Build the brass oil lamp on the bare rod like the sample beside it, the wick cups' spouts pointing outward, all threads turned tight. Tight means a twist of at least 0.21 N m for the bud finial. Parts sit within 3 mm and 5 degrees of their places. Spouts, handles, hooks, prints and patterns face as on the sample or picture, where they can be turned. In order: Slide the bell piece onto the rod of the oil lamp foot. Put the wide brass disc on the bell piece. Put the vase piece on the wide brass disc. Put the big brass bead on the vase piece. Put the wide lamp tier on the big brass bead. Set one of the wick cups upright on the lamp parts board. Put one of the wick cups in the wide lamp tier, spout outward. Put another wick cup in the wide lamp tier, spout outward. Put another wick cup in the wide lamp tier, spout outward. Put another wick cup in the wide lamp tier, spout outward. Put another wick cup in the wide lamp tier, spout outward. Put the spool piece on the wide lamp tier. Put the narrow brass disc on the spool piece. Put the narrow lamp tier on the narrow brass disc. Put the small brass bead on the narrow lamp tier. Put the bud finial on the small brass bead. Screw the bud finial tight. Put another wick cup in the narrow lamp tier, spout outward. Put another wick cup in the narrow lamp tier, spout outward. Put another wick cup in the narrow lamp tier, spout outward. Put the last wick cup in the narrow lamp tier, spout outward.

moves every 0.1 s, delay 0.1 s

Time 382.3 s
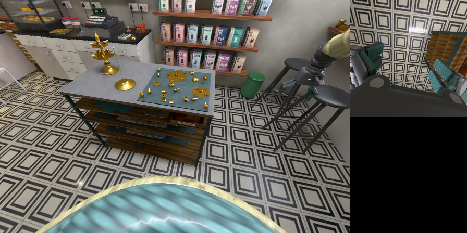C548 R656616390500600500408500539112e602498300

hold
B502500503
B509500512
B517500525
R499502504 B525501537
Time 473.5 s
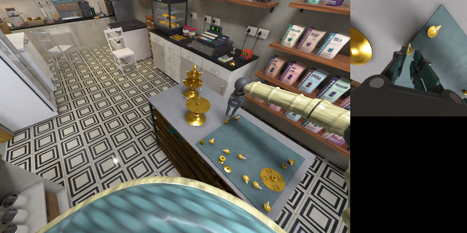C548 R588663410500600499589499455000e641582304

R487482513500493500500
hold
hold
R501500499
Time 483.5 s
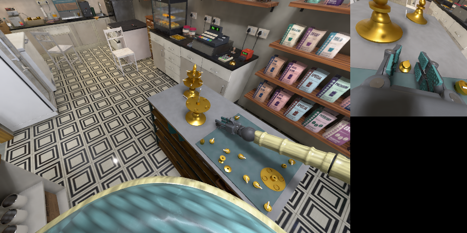C548 R579689403457544579588500548044e662610267

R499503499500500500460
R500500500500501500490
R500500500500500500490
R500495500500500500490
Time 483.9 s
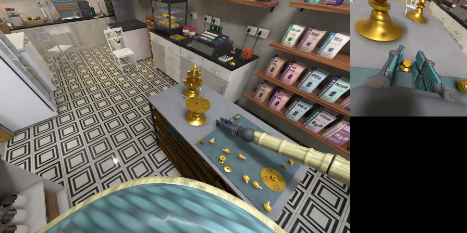C548 R579689403457544579588500548031e662611267

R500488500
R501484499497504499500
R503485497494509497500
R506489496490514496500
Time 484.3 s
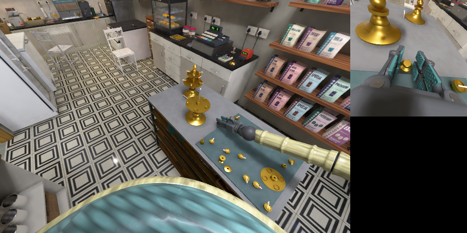C548 R580684403463548580591501542032e663601269

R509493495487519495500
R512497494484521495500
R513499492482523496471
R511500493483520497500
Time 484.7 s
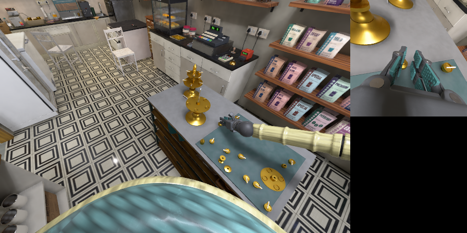C548 R585682399492568573599501510013e660580281

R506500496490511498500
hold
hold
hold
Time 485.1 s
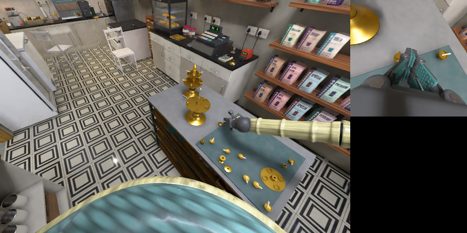C548 R586682399497572570600501504000e657574285

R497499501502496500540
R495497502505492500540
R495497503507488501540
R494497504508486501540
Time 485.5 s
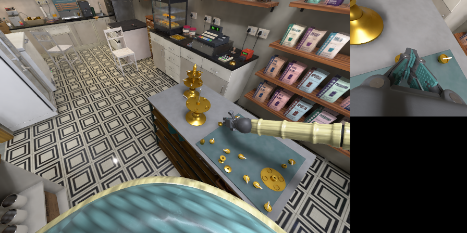C548 R585682400489567573599500515000e659576282

R493498504509484502540
R492500504509484503540
R492502503509484503500
R493503503508484503500
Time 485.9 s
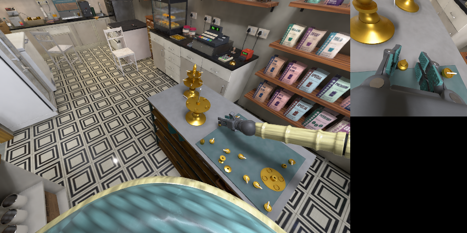C548 R582681402470557576593500537046e662585276

R495503502506486503500
R496502502505490503500
R497501501503495502500
hold
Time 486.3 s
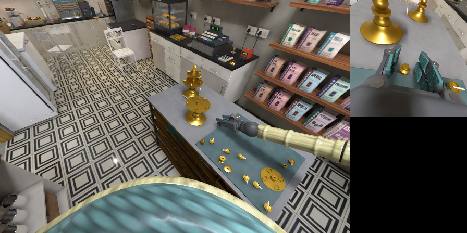C548 R580682403456551574586500551046e663593272

hold
R499500500
hold
hold
R499501500499497499500
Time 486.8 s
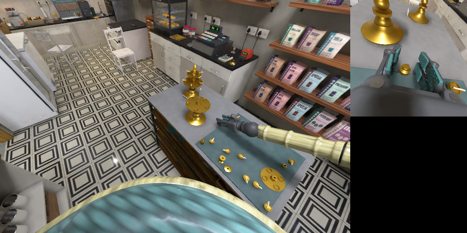C548 R580682402456550574586501551046e663593272

R499503501498495499500
R500504502498494498500
R500506501497494498500
R500506501497494498500
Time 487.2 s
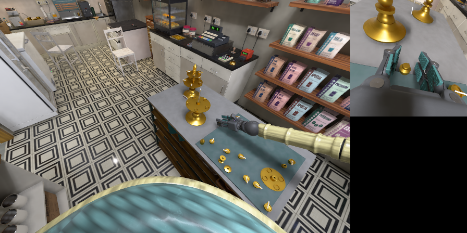C548 R580685403451554569582500558046e661588277

R500506501498495498500
R500507500
R500507500499499500500
R500507500
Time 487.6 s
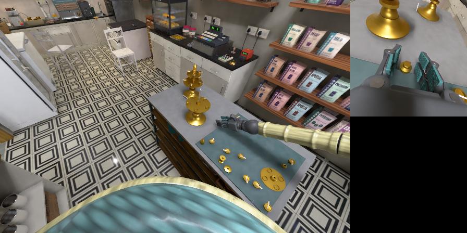C548 R580688403449556565579500562046e660586280

R500507500
R499505500
hold
hold
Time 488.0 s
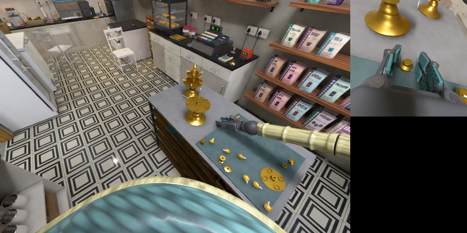C548 R580690403449556565579501562046e659588280

R500500499500500500482
hold
hold
hold
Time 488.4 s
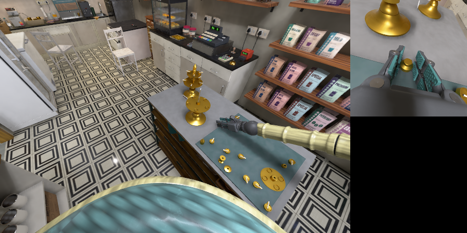C548 R580690403449556565579501562031e660588280

R499499500
R499498500
R500496500
R500495500
R500495500
hold
